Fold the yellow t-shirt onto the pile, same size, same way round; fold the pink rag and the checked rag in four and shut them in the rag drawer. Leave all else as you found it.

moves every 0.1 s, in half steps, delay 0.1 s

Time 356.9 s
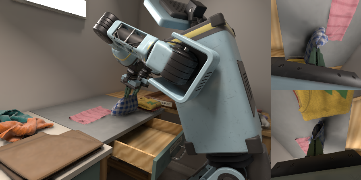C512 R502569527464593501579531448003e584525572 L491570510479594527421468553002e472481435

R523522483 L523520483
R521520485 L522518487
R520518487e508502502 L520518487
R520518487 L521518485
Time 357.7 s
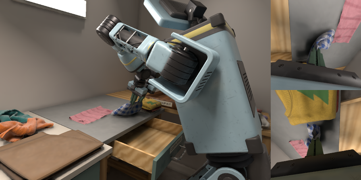C512 R512578521462593503578534448003e588529573 L500578503477593528422465552002e474482439

R518516486 L518516488e508502510
R518516488 L518516488
R520516489499500498500 L518514488499500498500
R518514488497500497500 L518514488497500495500
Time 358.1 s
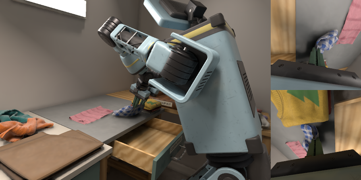C512 R516581518462593503579533448003e590531573 L504582501477593528422465552002e475483441

R515514490497500495500 L518514488497500495500
R515514490497500495500 L518514488497500495500
R518512488497500495500 L515514490497500495500
R517512490497500495500 L515512490497500495500
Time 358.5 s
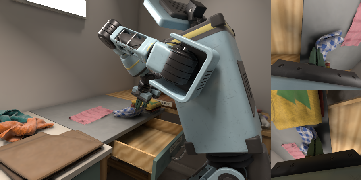C512 R519584515465594501579530447003e591533572 L508584498481595526421469553002e475485442

R515512490497500495500 L515512490497500495500
R513512491497500495500 L513512491497500495500
R508508494 L508508494
hold
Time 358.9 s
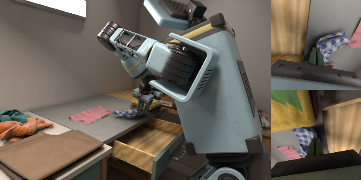C512 R522587514469595499580526446003e591534572 L511587496484596524420473554002e474488442

hold
hold
L499500502500500500523
hold
L500500500
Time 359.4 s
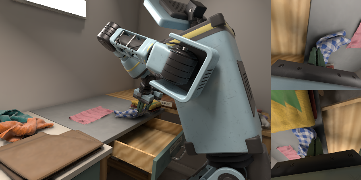C512 R522587513469595499580526446003e591535572 L511587496484596524420473554010e474488443

hold
hold
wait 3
L501492498
L503480495
